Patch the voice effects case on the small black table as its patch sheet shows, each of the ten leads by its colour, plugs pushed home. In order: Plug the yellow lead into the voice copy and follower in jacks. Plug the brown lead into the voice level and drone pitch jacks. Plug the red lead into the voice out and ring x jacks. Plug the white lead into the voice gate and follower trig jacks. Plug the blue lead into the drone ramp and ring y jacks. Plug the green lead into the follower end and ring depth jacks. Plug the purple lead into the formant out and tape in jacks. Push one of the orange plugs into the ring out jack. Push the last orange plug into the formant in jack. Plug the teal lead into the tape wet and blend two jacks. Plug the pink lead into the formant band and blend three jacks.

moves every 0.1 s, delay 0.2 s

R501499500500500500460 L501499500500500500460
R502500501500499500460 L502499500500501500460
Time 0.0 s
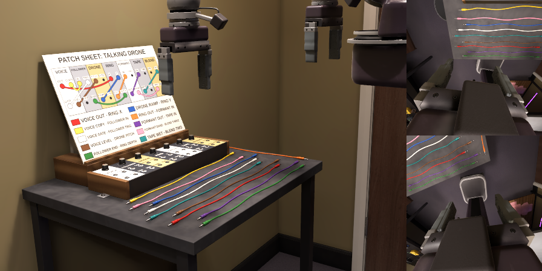C514 R576528553501600500573500568094e614415537 L490536500499600500573500568094e532427481

R504502502500497500460 L503500500499503500464
R506504505499494499483 L506503501499506500500
R508507508498490497500 L508505502498510500500
R510509511498486496500 L510506502497514499500
R512511513499484496500 L512508502497516498500
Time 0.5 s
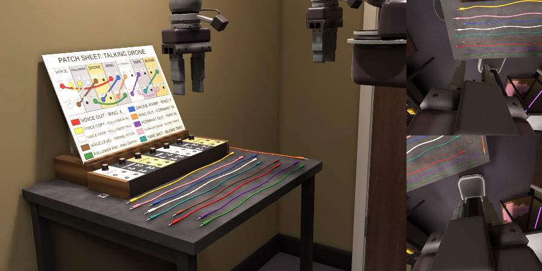C514 R578530555503600498566499575040e613416539 L491538500499600498579502561040e532428482

R513512514499483496500 L513509502496517499500
R512512514498483496500 L513509503496517499500
R512512514498483496500 L513508503496517499500
R512511514499483495500 L512508503495517499500
R512511514500483494500 L512508503494517499500
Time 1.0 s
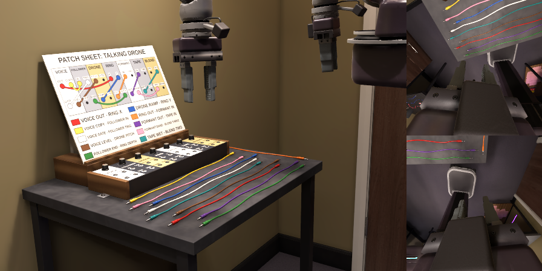C514 R584537562512599496539499592040e609420546 L497543502500600491594503533040e533430487

R512511513500484494500 L512508503493517499500
R511511513500484494500 L512508503493516499500
R511511514500483494500 L512508503494516499500
R511512514500483494500 L512508503494517500500
R510511514501483494500 L512508504494517501500
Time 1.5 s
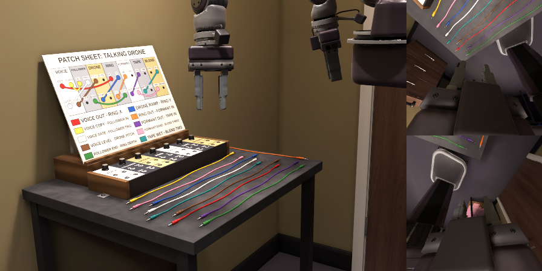C514 R590544570524597499507499600040e604426552 L503548504497598479600503501040e534433494

R510511513502483494500 L512508504494516501500
R510511513502484494500 L512508503494516501500
R510511513502484494500 L512509503494516501500
R510511513502483495500 L512508504494516502500
R509511513503483495500 L512508504494517502500
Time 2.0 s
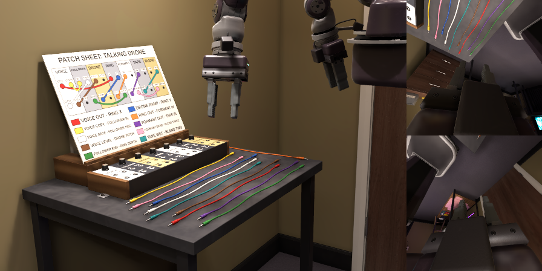C514 R595551578533594509476499597040e600433556 L509553506487594469595503469040e539437502

R509512513503483495500 L512508504494517502500
R509511513503483495500 L512509504494516502500
R510511513504483495500 L512508504494516503500
R509510512504484495500 L511507504495516503500
R507509510503486496500 L510507503496514502500
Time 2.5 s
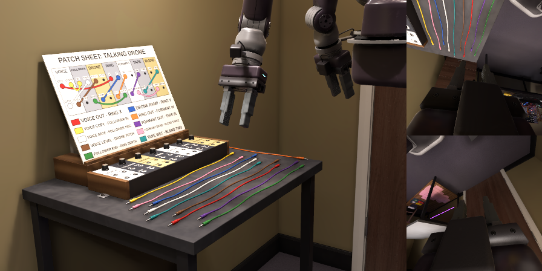C514 R600557585537590524446500584040e596439559 L516558509472589465580502440040e546442510

R505506507503490497500 L508505502497510501500
R503504504502493498500 L505503501498507501500
R502502502501496499500
L501500500500501500500
hold
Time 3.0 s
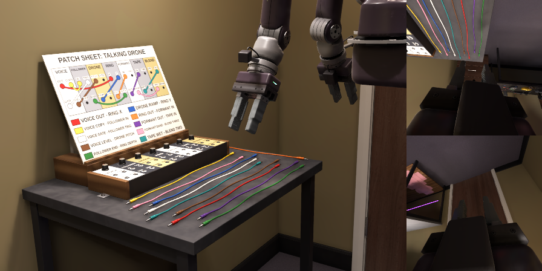C514 R603561589537587534432501573040e595443560 L519561510464587466569500427040e550445513

hold
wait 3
R501498499 L501498498
hold
hold
hold
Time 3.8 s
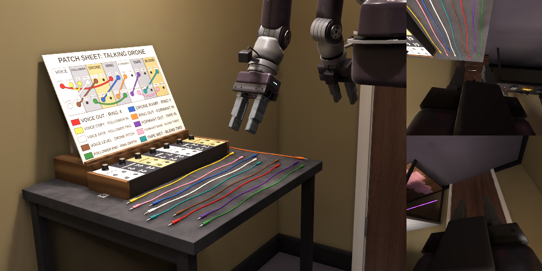C514 R603561589537587534432500573040e595443559 L519561510464587466569500427040e550445513

R501499499 B504502502
B513507507
B525513513
B536519519
B544524525
B550528528
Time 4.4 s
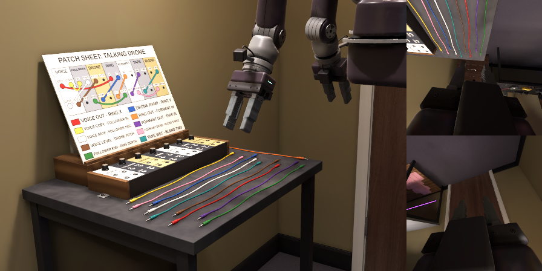C514 R593560591535587535430500571040e582443562 L511560510464586465570501429040e538445514

B553529529
B552528528
B547526526
B540522522
B531517517
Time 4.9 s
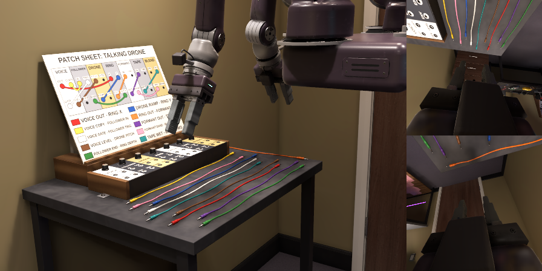C514 R550561596532587538423501563040e543443566 L477561507469587461578500437040e505445514

L504498499 B520510511
hold
hold
hold
hold
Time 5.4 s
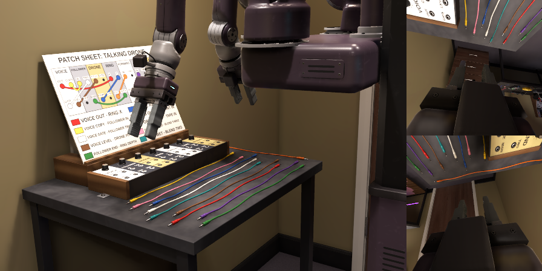C514 R532561597530587540420501560040e531443566 L463561504471587460580500441040e495445513

hold
hold
hold
hold
R502500499 L502499499
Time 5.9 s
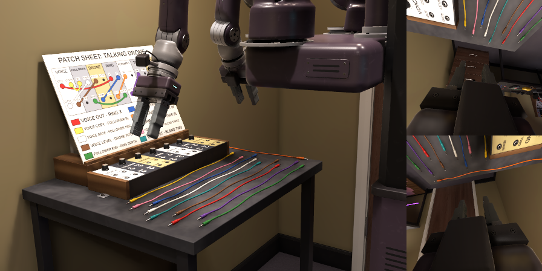C514 R532561597530587540420501560040e531443566 L464561505471587460580500440040e494445513

R499503501501499500500 L499503501499500501500
R495508503502499499500 L496508503498500501500
R490516507503498498500 L492516505497500502500
R486524510505497497500 L488524507496500504500
R484531511506496497500 L487530508495500504500
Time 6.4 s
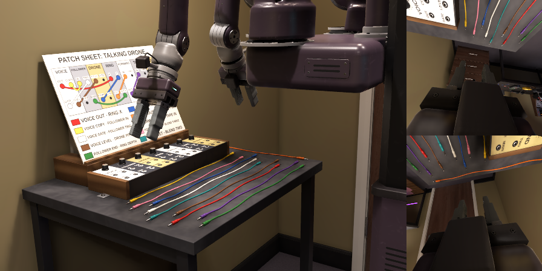C514 R531564598531586542419500559040e528448567 L463563506469585458580500441040e493450516

R483535511506496497500 L488534509495500504500
R486534509504496498500 L490533507497500504500
R489530507503497499500 L493529505498501503500
R493521504 L496520503
R497513501 L498512501
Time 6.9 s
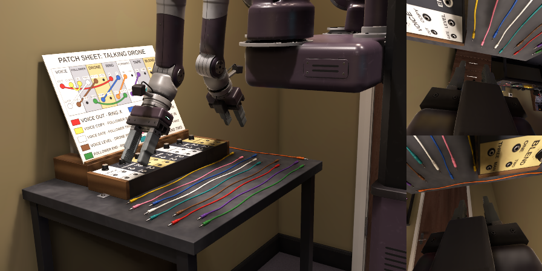C514 R523581604533580551416501554040e519470568 L456581510464579451581500441040e490471523

R499506500 L500505500
L501501500
L501500500500500500500
hold
R501499500501500500500
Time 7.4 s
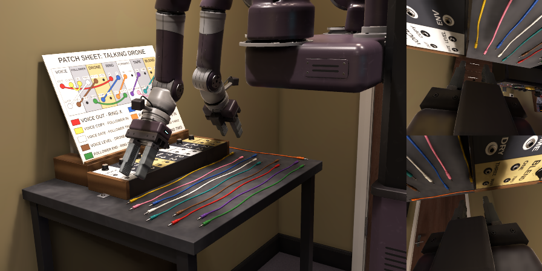C514 R521587605533579552415500553040e519473568 L455586511463579451580500441040e489475524

hold
hold
R502500501497500502469 L499499497501500501470
R503500502493500504500 L498499495501499502500
R504500504489500507500 L497499493502499503500
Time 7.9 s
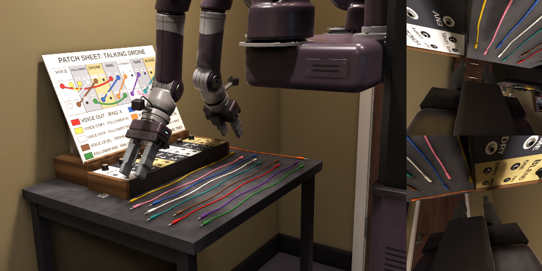C514 R521587605532579552415500553039e519473569 L455586511463579451581500441040e489475523

R504501505486501509500 L496499491502499503500
R505501505485501509500 L496499490502498503500
R505501505485501509500 L497502491502498503500
R505501505485500509500 L498510493502499503500
R504503505486500509500 L498517496
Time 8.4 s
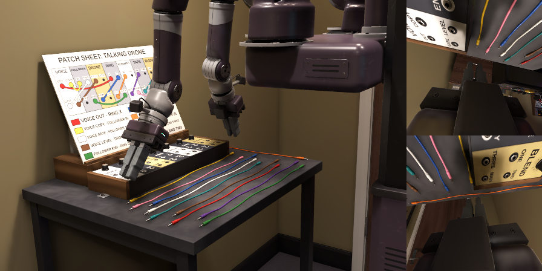C514 R523588608520593532416500554009e527466581 L452586507461579452582506443010e487475520

R503510503491501506500 L499520498
R502518501495501503500 L499520500
R501521500 L499516500
R501521499 L499512500
R501517499 L500508500
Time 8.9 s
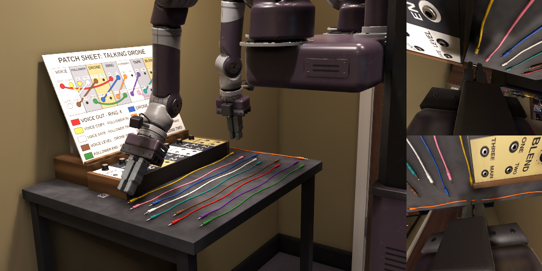C514 R524594610510599514416500555009e531470590 L451596506460578453582508444010e486485520

R501512499 L500504500
R501507499
R500504499
hold
L501500499
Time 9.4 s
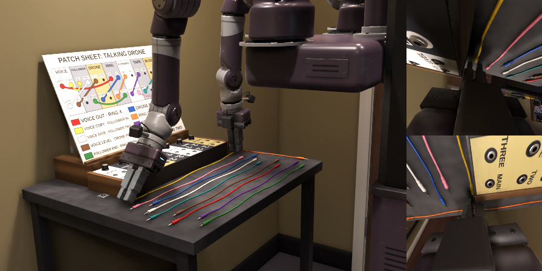C514 R525602610510599514417500555009e531477591 L451599506459578453582509444010e486487520

hold
hold
hold
R501501499 L500500499
L500501499
R501501499
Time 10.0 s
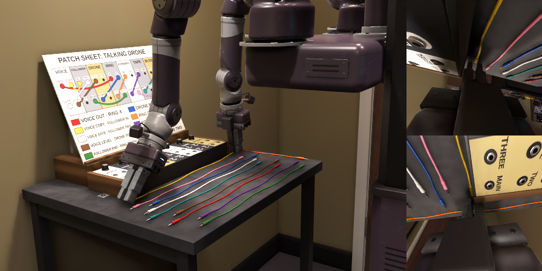C514 R524602610510599514416500555009e531477591 L451599506459578453582509444010e486487520

hold
R501499499
hold
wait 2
R501500499
R501501499
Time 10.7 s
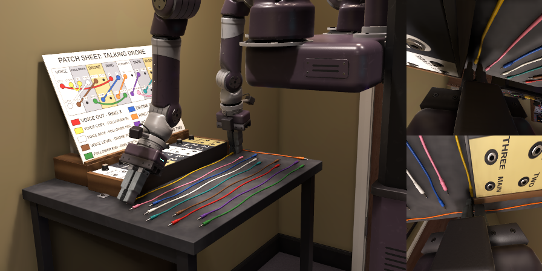C514 R524603610510599514416500555009e531477591 L451600506459578453582509444010e486488520

R501501499
hold
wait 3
R501501499500500500491 L501500500500500500490
hold
hold
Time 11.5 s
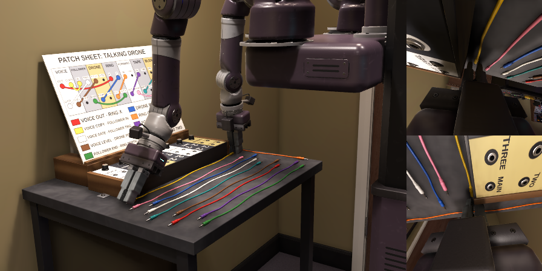C514 R525603609510598514417501555005e531478591 L451600506459578453582509444004e486488521

hold
hold
hold
R502500499 L501499499
R505499497 L502499498500500499500
R509499494 L504499497498500497500
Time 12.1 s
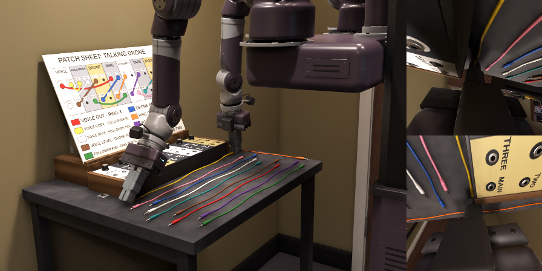C514 R525603609509599514416500555001e531478591 L451600506459578453582509443002e486488521

R512499492 L506499496497500495500
R512499492 L505499496497500496500
R509500494 L503500497498500497500
L502500498
L501500499
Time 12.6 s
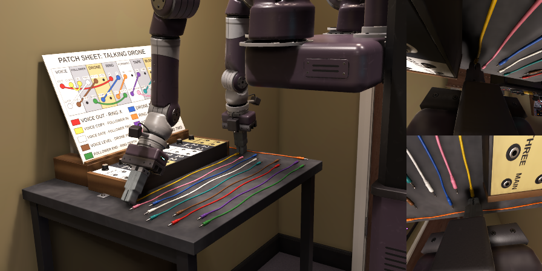C514 R529603606509599514416500555001e534477589 L453600505464579450582501443002e486488521

hold
hold
R501499499500500500512 L501500499500500500512
hold
hold
hold
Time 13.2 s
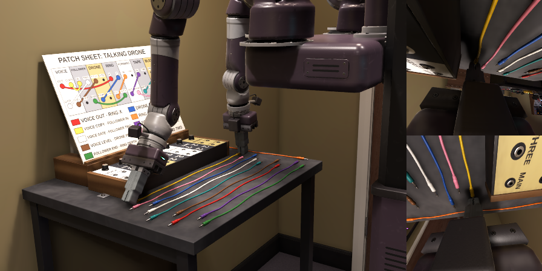C514 R529603606510599514417500555013e534477589 L453600505465579449582500443013e486488521

L500499500
R501498498501500500500
R500497497504500498500 L502498502
R498496496509500495500 L506496506
R497496494512499493500 L507496508
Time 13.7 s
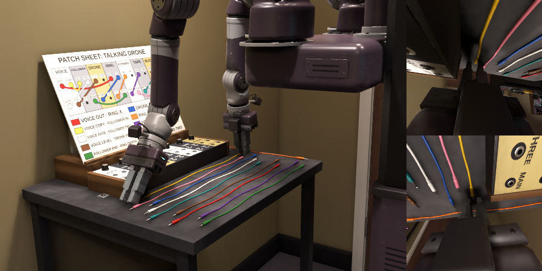C514 R529602606510598515417500555013e533477587 L453600505465579449582500443014e486488521

R497496493514500491500 L507498508
R497495493515500491500 L505500506
R497496492515500491500 L502501503
R497497493514500491500 L501502500
R498497493512500492500
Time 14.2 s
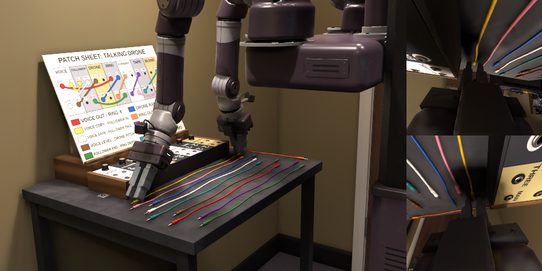C514 R528600603524589538416500555013e525481573 L456599509465579449582500443014e489487524

R499499495509500495500
R499501498
R500501499501500499500
hold
R501500500
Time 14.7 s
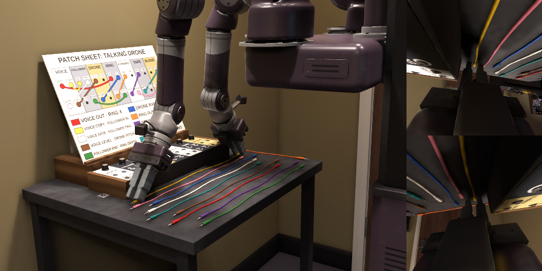C514 R526600601533579551416500555013e521486566 L456599509465579450582500443014e489488524

hold
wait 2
R501500499 L501500500
R501501499 L501501500
R501501500
hold
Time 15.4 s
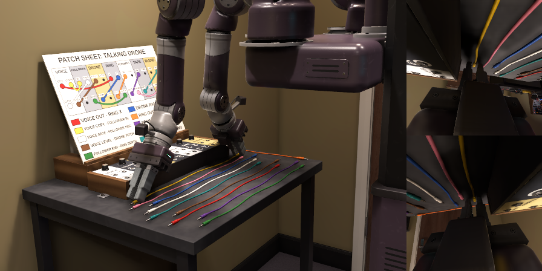C514 R527601601534579551416500555013e521487566 L456600509465579449582500443014e489488524

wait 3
R500500499
R500501499
hold
hold
R501501500
hold
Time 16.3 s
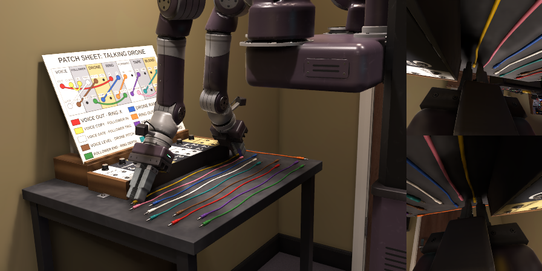C514 R526601601534579552416500555013e521488566 L456600509465579450582500443014e489488524

hold
R501501500500500500486 L500500499500500500486
hold
R499501500500500501500
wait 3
R501499499499500502500 L501498499502500500500
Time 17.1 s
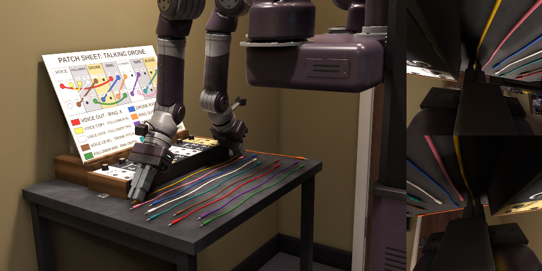C514 R527601601534579551416500555006e521488566 L456600509465579449582500443006e489488524

R502495499497500504500 L502495498504500499500
R503489497495500506500 L502489496508500498500
R503484494492501508500 L503484494512499497500
R503481492489501509500 L504481493514499495500
R503480491487501509500 L503481492515500492500
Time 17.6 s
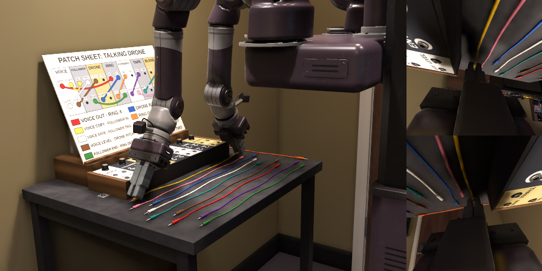C514 R527597600526585545417496555006e524479568 L457596508467585459582505444006e487480520

R501481489485500508500 L501481492515500490500
R498482487483500507500 L500482491515500490500
R496484486483500507500 L499484491515500489500
R494486485483499507500 L498485491514500489500
R492487484484499508500 L497487491515500490500
